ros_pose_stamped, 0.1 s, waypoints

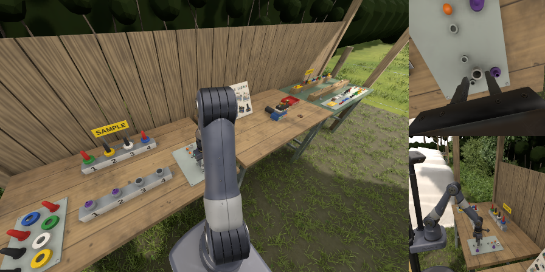R 436 -164 908, 0 0 -100, 0 -100 0, 39. Base. Camera 11 107 1579, 62 -41 -67, -55 -84 0
pose: {position: {x: 0.4361, y: -0.1641, z: 0.9078}, orientation: {x: -1.000, y: -0.001, z: 0.001, w: 0.001}}
gripper: {position: 0.0387}
base: {forward: 0.0000, left: 0.0000, turn_left: 0.000}

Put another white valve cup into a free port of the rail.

pose: {position: {x: 0.4350, y: -0.1658, z: 0.8998}, orientation: {x: -1.000, y: 0.000, z: 0.001, w: -0.003}}
base: {forward: 0.0007, left: 0.0000, turn_left: -0.001}
